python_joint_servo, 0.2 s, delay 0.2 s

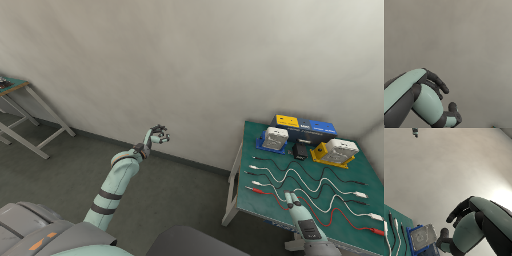R joints -23 31 -19 139 -13 -15 12, 354 -177 925, 83 6 -56, 44 55 71, 6, tips 14 26 90, 15 53 91, 5 36 63. L joints -12 17 9 130 41 -36 81, 437 277 971, 70 -69 -19, -71 -70 -4, 12, tips 14 -22 91, 15 -56 92, 5 -36 62. Torso joints 263. Base. Head 22 41. Camera 121 30 1391, 64 28 -72, 37 -93 -4
right.servo_j([-0.407, 0.535, -0.331, 2.425, -0.231, -0.256, 0.217])
right.gripper.move(0.006)
right.move_thumb(0.014, 0.026, 0.090)
right.move_index(0.015, 0.053, 0.091)
right.move_middle(0.005, 0.036, 0.063)
left.servo_j([-0.211, 0.297, 0.148, 2.277, 0.715, -0.628, 1.419])
left.gripper.move(0.012)
left.move_thumb(0.014, -0.022, 0.091)
left.move_index(0.015, -0.056, 0.092)
left.move_middle(0.005, -0.036, 0.062)
torso.move(0.263)
base.move(0.000, 0.000, 0.000)
head.move(0.378, 0.709)

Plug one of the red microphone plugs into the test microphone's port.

right.servo_j([-0.405, 0.534, -0.333, 2.425, -0.231, -0.258, 0.217])
right.move_index(0.014, 0.053, 0.091)
right.move_middle(0.006, 0.036, 0.063)
left.servo_j([-0.210, 0.298, 0.149, 2.275, 0.716, -0.627, 1.419])
base.move(0.009, -0.067, 0.152)
